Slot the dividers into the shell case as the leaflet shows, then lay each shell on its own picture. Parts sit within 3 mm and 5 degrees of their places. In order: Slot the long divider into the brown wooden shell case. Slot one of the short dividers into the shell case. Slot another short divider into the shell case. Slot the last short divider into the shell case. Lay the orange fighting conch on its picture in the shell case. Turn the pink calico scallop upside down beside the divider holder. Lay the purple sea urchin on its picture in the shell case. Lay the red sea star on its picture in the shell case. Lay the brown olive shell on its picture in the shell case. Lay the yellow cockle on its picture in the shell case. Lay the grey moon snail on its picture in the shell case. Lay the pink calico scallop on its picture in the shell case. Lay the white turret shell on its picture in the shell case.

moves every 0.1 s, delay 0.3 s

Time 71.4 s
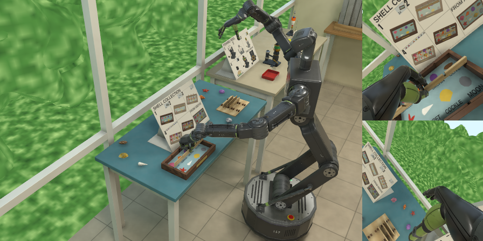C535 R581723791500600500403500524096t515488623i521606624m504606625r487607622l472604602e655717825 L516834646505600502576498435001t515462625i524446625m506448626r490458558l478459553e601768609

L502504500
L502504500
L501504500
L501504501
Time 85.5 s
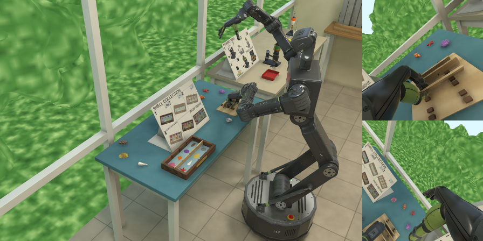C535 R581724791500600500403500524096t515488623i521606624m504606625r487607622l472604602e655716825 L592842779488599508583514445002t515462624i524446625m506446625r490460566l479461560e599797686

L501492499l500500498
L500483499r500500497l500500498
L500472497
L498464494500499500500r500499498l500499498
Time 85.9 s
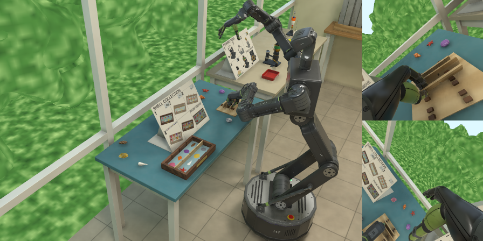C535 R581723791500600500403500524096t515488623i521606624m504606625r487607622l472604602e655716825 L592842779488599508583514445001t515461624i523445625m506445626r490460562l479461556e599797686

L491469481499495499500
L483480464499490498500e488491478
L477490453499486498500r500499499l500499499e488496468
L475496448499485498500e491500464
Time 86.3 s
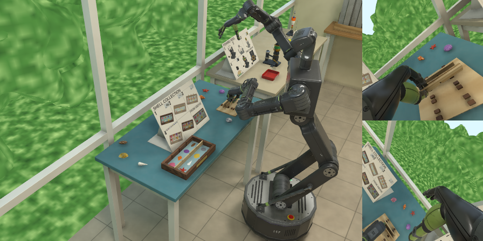C535 R581723791500600500403500524096t515488623i521606624m504606625r487607622l472604602e655716825 L592832778488599508583514446001t515462624i523445625m506446626r490460559l479460554e597793686

L475500447499485498500e494502462
L474499447499485498500r499499499e496501463
L475499447499484497500e497500462
L475500447499484497500e499499462
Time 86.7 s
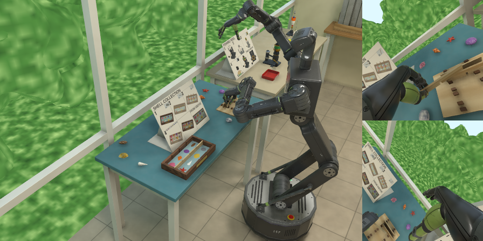C535 R581724791500600500403500524096t515488623i521606624m504606625r487607622l472604602e654716825 L582826759490599504592511462001t515462624i523445625m506446626r490459558l478459552e592791673

L474499447499485498500e501497462
L474499447499485498500e503496462
L475499447500485497500e505495463
L475499447500485497500e507495464
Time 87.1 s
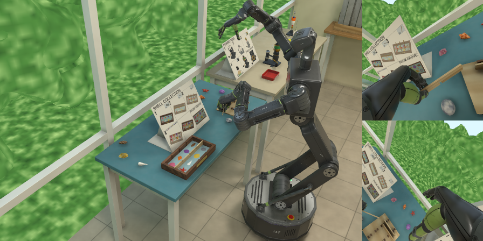C535 R581724791500600500403500525096t515488623i521606624m504606625r487607622l472604602e655717825 L571826736493600502599507485001t515462624i523445625m506446626r490458557l478459552e590791656

L474499447500484498500e508494466
L474500447500484498500e509494468
L475500447500485498500e509492470
L475499447500485498500
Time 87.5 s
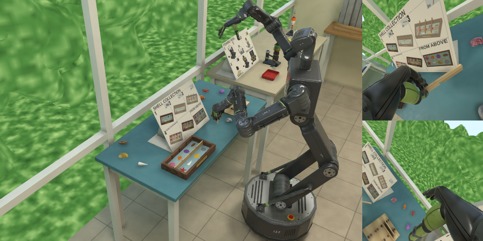C535 R581723791500600500403500524096t515488623i521606624m504606625r487607622l472604602e655717825 L559826713497600500600503508001t515462624i523445625m506446626r490458557l478459552e592789638

L474498447500485498500
L474499447500485498500
L475499448501484498500
L475499448501484498500
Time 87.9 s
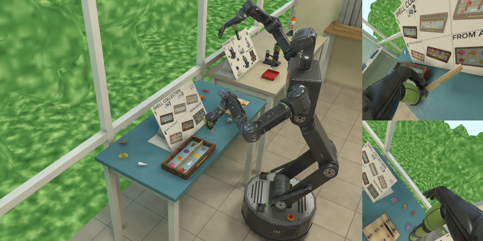C535 R581724791500600500403500525096t515488623i521606624m504606625r487607622l472604602e655717825 L548826689500600500595500531001t515462624i523445625m506446626r490458557l478459552e597786625

L475499447501485499500e506490486
L475499447501485499500
L475498447501485499500
L475498448501485499500
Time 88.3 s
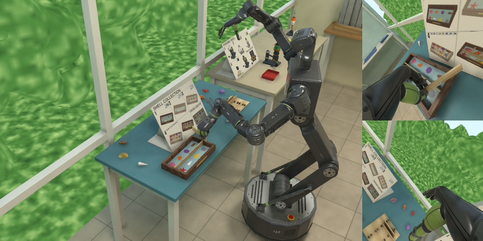C535 R581723791500600500403500524096t515488623i521606624m504606625r487607622l472604602e655717825 L536826666504600502585496553001t515462624i523445625m506446626r490458557l478459552e601783616

L475499449501485499500
L476500452502485499500
L482504461501488499500
L488509473500492500500
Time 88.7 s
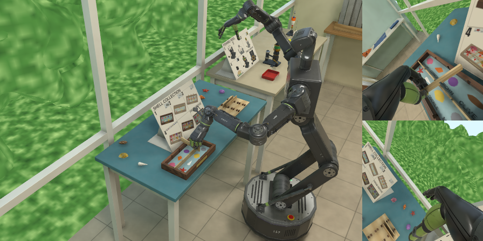C535 R581723791500600500403500524096t515488623i521606624m504606625r487607622l472604602e655717825 L525826643505600505570492571001t515462624i523445625m506446626r490458557l478459552e602780612

L493509486500496501500
L498507495e498499502
L501503500
hold
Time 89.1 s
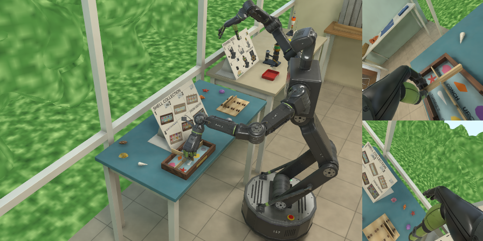C535 R581723791500600500403500524096t515488623i521606624m504606625r487607622l472604602e655717825 L516829625506599509556489582001t515462624i523445625m506446626r490458557l478459552e600779615

L501499501
hold
hold
hold
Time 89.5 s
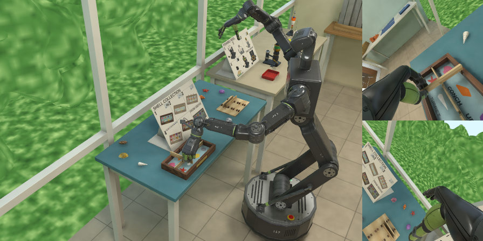C535 R581723791500600500403500525096t515488623i521606624m504606625r487607622l472604602e655717825 L515831624506599509556489583001t515462624i523445625m506446626r490458557l478459552e600779615

hold
L502498502
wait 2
L502499500499500501500
L502500501498501502500
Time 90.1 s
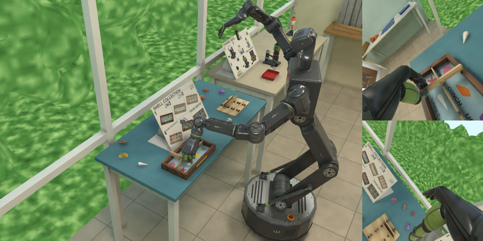C535 R581723791500600500403500524096t515488623i521606624m504606625r487607622l472604602e655717825 L515831624506599509556490582001t515462624i523445625m506446626r490458557l478459552e600779615

L503500502497501502500
L503500502497501503500
L502500501497502503500
L502500501497502503500
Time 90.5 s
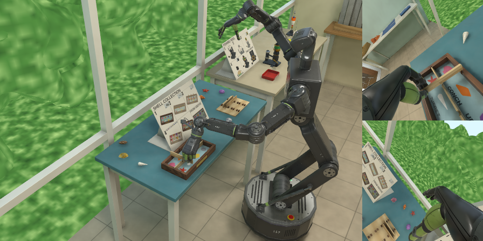C535 R581723791500600500403500524096t515488623i521606624m504606625r487607622l472604602e655717825 L515832624504600507556492582001t515462624i523445625m506446626r490458557l478459552e600779614

L503500501
L503500501498500501500
hold
hold
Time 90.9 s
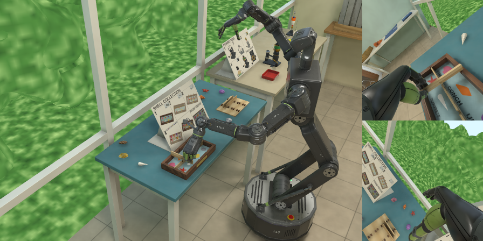C535 R581723791500600500403500524096t515488623i521606624m504606625r487607622l472604602e655717825 L516832624500600502558498581001t515462624i523445625m506446626r490458557l478459552e602780613

hold
L501498500
L501498499499500501500
hold
hold
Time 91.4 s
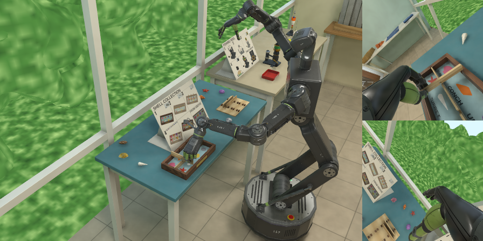C535 R581723791500600500403500524096t515488623i521606624m504606625r487607622l472604602e655717825 L516833625499600501558500581001t515462624i523445625m506446626r490458557l478459552e602781613

hold
L501499500
L501500500501500501500
L501501500501500502500
L501501500
L501502500
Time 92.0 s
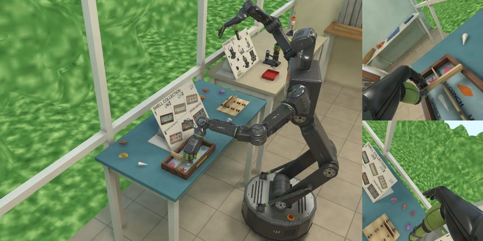C535 R581723791500600500403500524096t515488623i521606624m504606625r487607622l472604602e655717825 L516833624498600500558501581001t515462624i523445625m506446626r490458557l478459552e602781613

L501503501
L502503500
L503502499
L502501499500500499500
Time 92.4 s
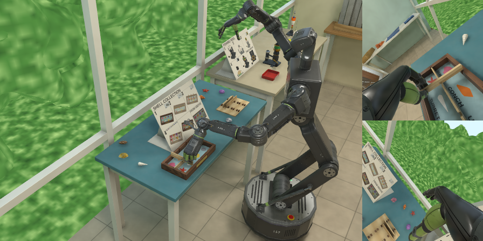C535 R581723791500600500403500524096t515488623i521606624m504606625r487607622l472604602e655717825 L516834624497600501558501581001t515462624i523445625m506446626r490458557l478459552e603781612

L501502500499500499500
L501503501
L501504501
L500503501
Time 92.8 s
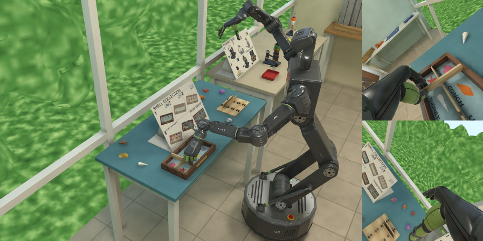C535 R581723791500600500403500525096t515488623i521606624m504606625r487607622l472604602e655717825 L516835624498600501558501581001t515462624i523445625m506446626r490458557l478459552e603782612

L501503500
L501503500500500500500
L501503500
L501503500
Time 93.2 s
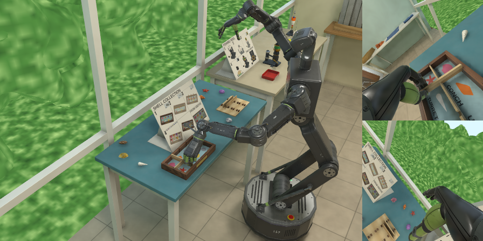C535 R581723791500600500403500524096t515488623i521606624m504606625r487607622l472604602e655717825 L516838624498600500558501581001t515462624i523445625m506446626r490458557l478459552e602783613

L501503500
L501504500
L501504500
L501502500
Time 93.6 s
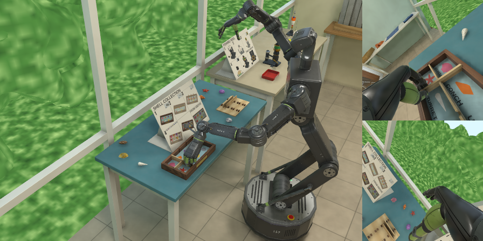C535 R581723791500600500403500524096t515488623i521606624m504606625r487607622l472604602e655717825 L516840624498600500558501581001t515462624i523446625m506446625r490458557l478459552e603783614

L501500500
hold
hold
Lt500497499i500502499m500502499
Lt500501500i500501500m500501500
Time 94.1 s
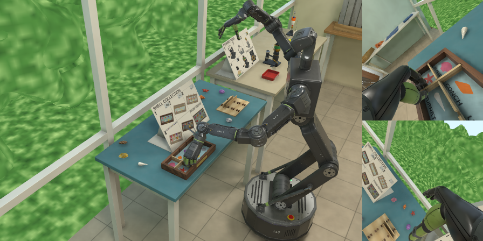C535 R581723791500600500403500524096t515488623i521606624m504606625r487607622l472604602e655717825 L516841624498600500558501581002t515463625i524446625m506446625r490458557l478459552e603784614

Lt500502500i500498500m500498500
Lt500504500i500495500m500495500
Lt500504500i500494500m500493500r500500502l500500502
Ll500501504
Lt500501500r500501506
Lr500500504l501502504
L501493500r500500503
L501484500r500500502l501501503
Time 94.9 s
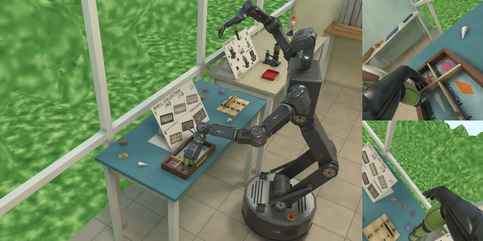C535 R581723791500600500403500524096t515488623i521606624m504606625r487607622l472604602e655717825 L516841624498600500558501581012t515467625i524440625m506440625r490458559l478459554e603784614

L503475507500502500500r500500502
L508470518500505499500
L514474532500509499500r500500501
L519485546501512499500r500501501e500497499
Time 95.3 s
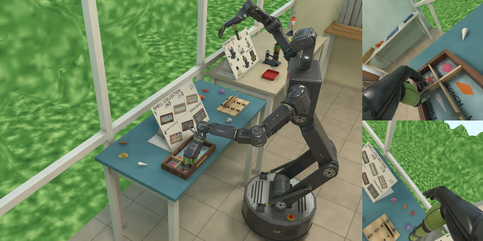C535 R581723791500600500403500524096t515488623i521606624m504606625r487607622l472604602e655717825 L516839624498600500558501581013t515467625i524439625m506439626r490459563l479461558e603783613

L523495554501515499500e498501503
L524498557501516499500r500501501e497505506
L524499558501516499500e494507511
L523498557501515498500e492506514
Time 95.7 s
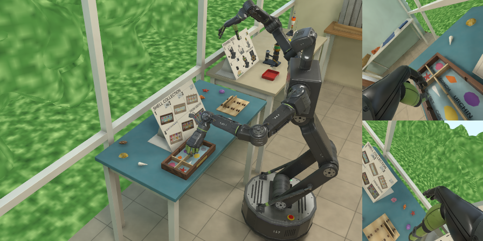C535 R581723791500600500403500524096t515488623i521606624m504606625r487607622l472604602e655716825 L521829637499600501568500573013t515467625i524439625m506439626r490459565l479461559e603781612

L523498556501515498500e490505517
L523498557501516499500
L524498557500516499500
L524498556500516498500
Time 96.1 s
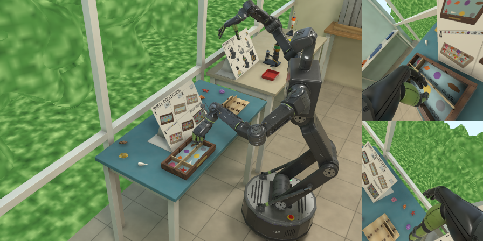C535 R581723791500600500403500525096t515488623i521606624m504606625r487607622l472604602e655717825 L531829662501600501583499555013t515467625i524439625m506439626r490460566l479461559e601783616

L523498556501516498500e488505528
L523498557501516499500e487502531
L523497557501515499500
L523498556500515499500
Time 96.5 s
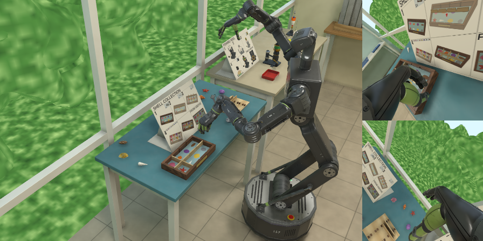C535 R581723791500600500403500524096t515488623i521606624m504606625r487607622l472604602e655717825 L542828687503600501594497533013t515467625i524439625m506439626r490460566l479461559e596786625

L523498556500516499500
L523498556500516499500
L523498556500516499500e494499541
L524498555501516499500e496497542
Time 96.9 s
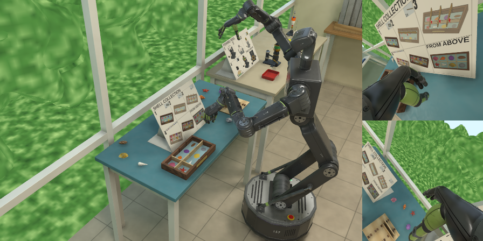C535 R581723791500600500403500524096t515488623i521606624m504606625r487607622l472604602e655717825 L551828713505600500599495510013t515467625i524439625m506439626r490460566l479461559e591788640

L523498556501515499500e499498543
L523498556500515499500e502498545
L523498556500516499500e504495545
L523497555500516499500
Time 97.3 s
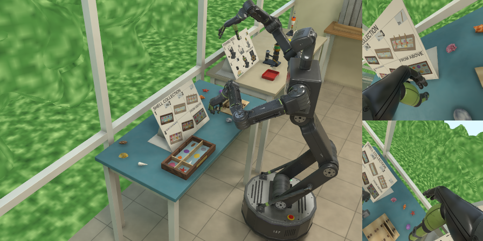C535 R581723791500600500403500525096t515488623i521606624m504606625r487607622l472604602e655717825 L562827738507600498599493486013t515467625i524439625m506439626r490460566l479461559e589788659

L524498554500515499500e507487544
L524500553500515499500e505472543
L519502545500513499500e506470538
L513506533501509500500e508482528
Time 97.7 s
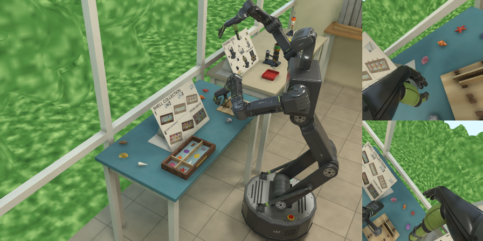C535 R581723792500600500403500525096t515488623i521606624m504606625r487607622l472604602e655717825 L571827763508600496592491463013t515467625i524439625m506439626r490460566l479461559e591786679

L508509519501505500500e508497516
L504508507501502500500
L501505500501501500500
L500502498
